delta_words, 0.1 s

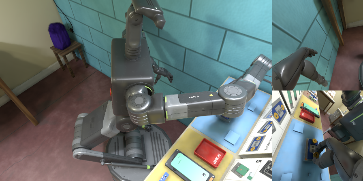R 410 830 612, 0 100 0, -92 0 -40, 16, tips 16 30 124, 24 61 125, 6 62 125, -10 43 56, -22 42 50. L 103 1078 1009, 0 100 0, -100 0 -9, 96, tips 15 12 123, 21 -106 124, 4 -106 125, -13 -107 122, -28 -104 102. Base. Camera 1688, -7 75 66, 100 9 0

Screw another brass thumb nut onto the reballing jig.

R down 4 close 15t503519493i497486495m500493497r500500500l500500500 L right 0 B500500500
